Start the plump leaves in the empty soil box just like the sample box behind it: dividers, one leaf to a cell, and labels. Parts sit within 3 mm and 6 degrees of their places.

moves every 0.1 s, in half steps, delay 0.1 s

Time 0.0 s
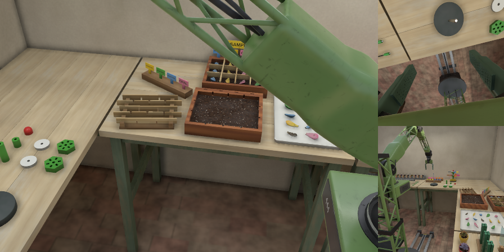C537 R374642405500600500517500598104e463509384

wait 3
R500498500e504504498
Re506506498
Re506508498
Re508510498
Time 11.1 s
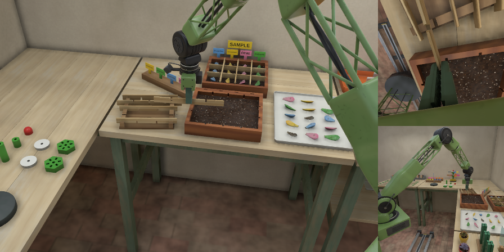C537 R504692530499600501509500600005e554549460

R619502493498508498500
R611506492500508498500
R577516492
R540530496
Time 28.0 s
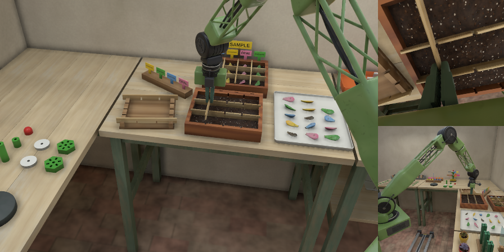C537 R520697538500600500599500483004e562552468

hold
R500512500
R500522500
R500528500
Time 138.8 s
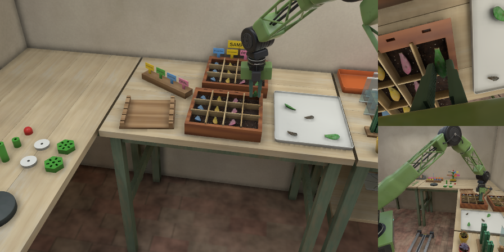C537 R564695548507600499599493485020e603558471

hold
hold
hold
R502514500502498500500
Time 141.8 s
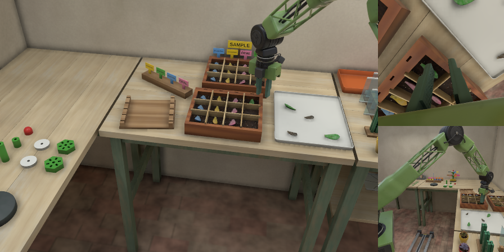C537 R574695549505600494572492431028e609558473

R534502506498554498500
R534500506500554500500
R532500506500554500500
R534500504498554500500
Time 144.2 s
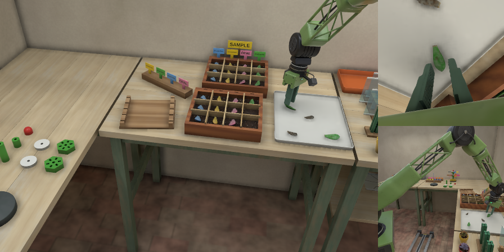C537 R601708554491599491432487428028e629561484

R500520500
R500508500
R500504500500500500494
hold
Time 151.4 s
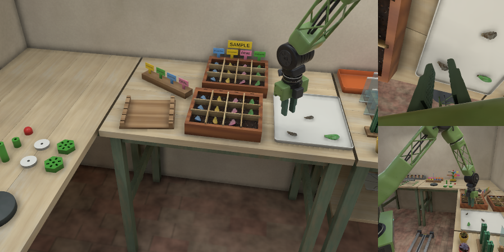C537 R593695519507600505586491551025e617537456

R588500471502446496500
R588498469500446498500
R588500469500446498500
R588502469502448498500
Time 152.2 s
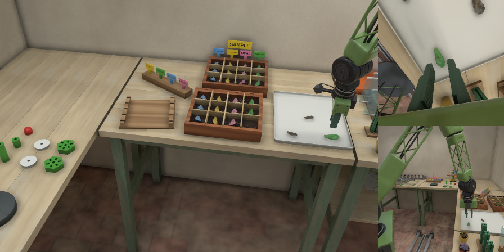C537 R630699506503599513526487596025e640530455

R504530500
hold
hold
hold
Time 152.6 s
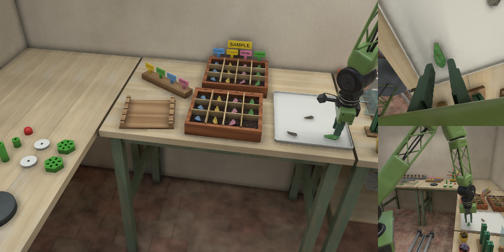C537 R632705505502599513520487597025e640533460

R498512502
R498524504
R500532504
R500528500
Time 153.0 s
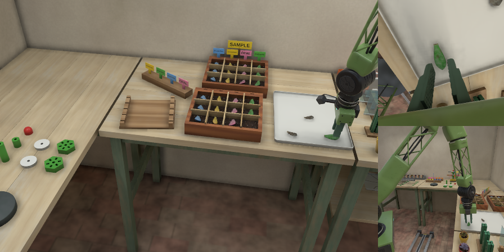C537 R632707506502599513521487597025e640535462

R500522500
R500516500
R500510500
R500506500
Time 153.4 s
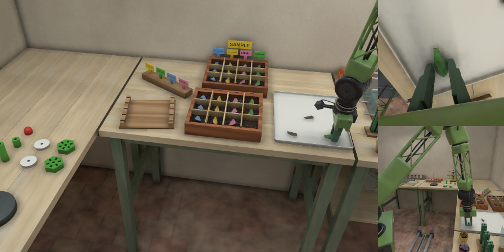C537 R632712506502599513521487597025e639539466

hold
hold
R500504502500498500497
hold
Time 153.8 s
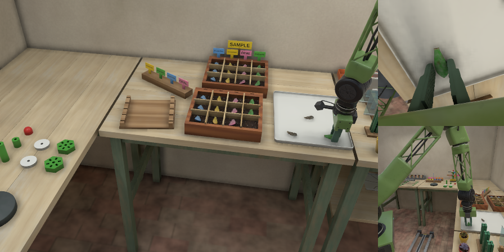C537 R632713506502599513521487597024e639539466

R500502502500500500500
hold
hold
hold
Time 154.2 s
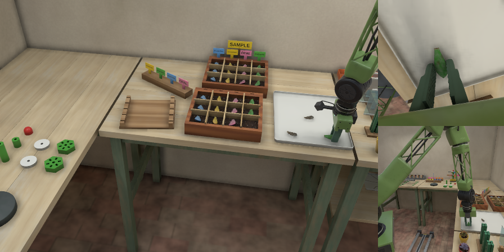C537 R632713506502599512520488597021e638539466

hold
R500502504500500500497
hold
hold
hold
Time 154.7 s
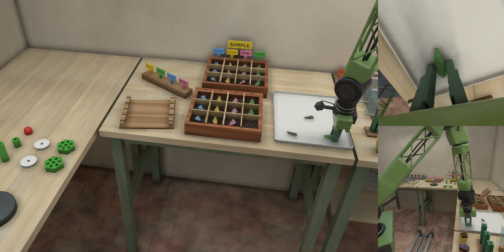C537 R632713506502599512520488597020e638539466

R500490502502500500496
R500470502502500500509
R494442502500504500510
R482418503498510500500
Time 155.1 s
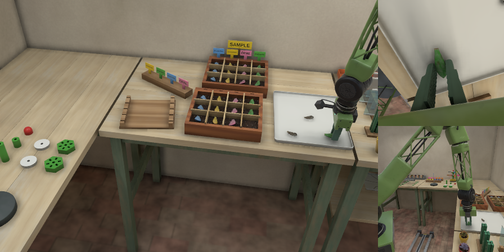C537 R632710506502599513520487597018e639537464

R460422504498524500493
R434452504498540500500
R413486507498550500500
R407498507498552502500
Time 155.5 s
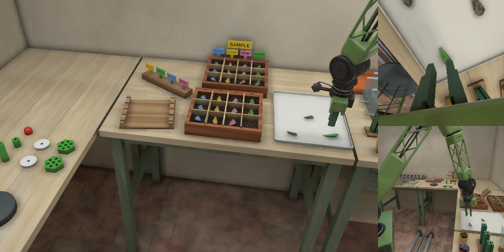C537 R623696507505599511537488592018e636529452

R409500507498554502500
R409502507498554502500
R407502507500554502500
R407500507500554502500
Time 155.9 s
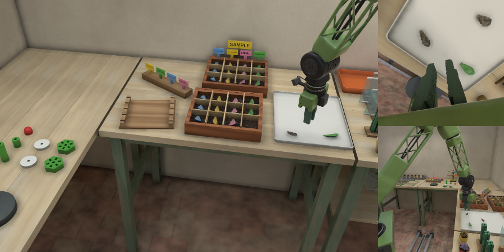C537 R604696508508599507570490571018e623532452

R407500507500552502500
R407502507498552504500
R409500507500554504500
R409500509500554502500
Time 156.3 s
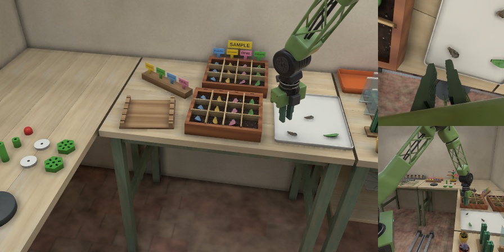C537 R584696509508600503592491538018e611537452

R407500507500552502500
R411502507500550504500
R426500506500544504500
R444500505500532502500
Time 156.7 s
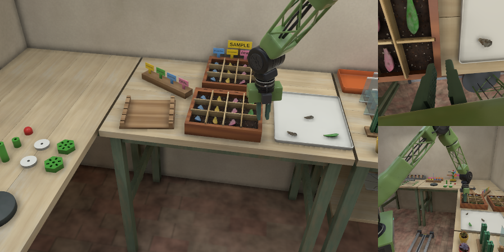C537 R564695511507600500600493499018e600542452

R466500504500518502500
hold
R498500500500502500500
hold
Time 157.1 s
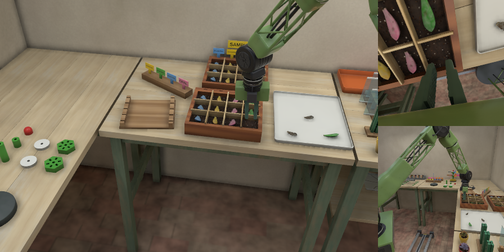C537 R556695512506600499598494484018e596544452

hold
hold
R514500501500490500506
R532500500500480500500
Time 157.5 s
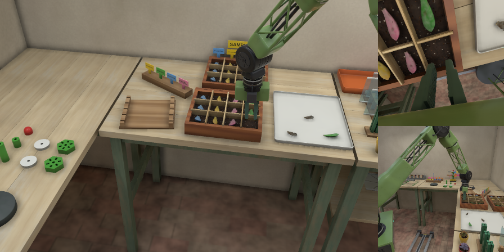C537 R556695511506600499598493483018e596544452

R554500497500468500500
R570500496500458498500
R580498498500450498500
R582498499500448498500
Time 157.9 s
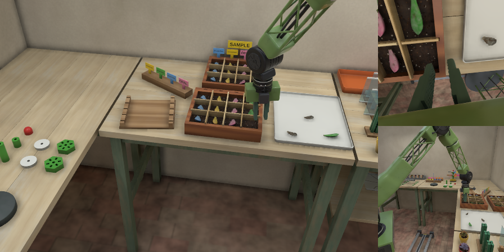C537 R567695511507600500600493506024e602541452

R584498497502448498500
R584500495502448498500
R584500497500448498500
R584500499500446496500
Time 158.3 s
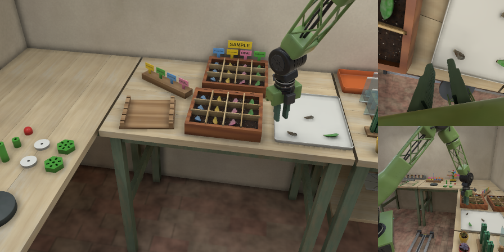C537 R584695510507600504590492543024e612536452

R582498497502446496500
R582500497502448498500
R582500497500448498500
R582498497502448498500
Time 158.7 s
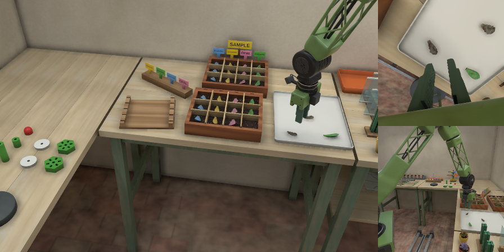C537 R602695510506599508566490574024e623532452

R582498497502448498500
R582500499502448498500
R578506498502448498500
R572512496502454500500
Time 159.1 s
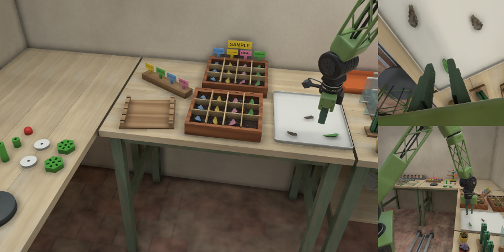C537 R620695510504599511532488594024e635529453

R548528499500470500500
R522538499500486498500
R504526500500494498500
hold
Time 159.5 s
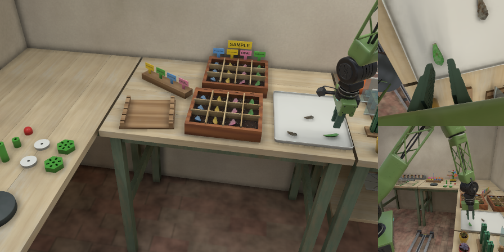C537 R631701509501599513509487599024e641531457

R500500500
hold
hold
hold
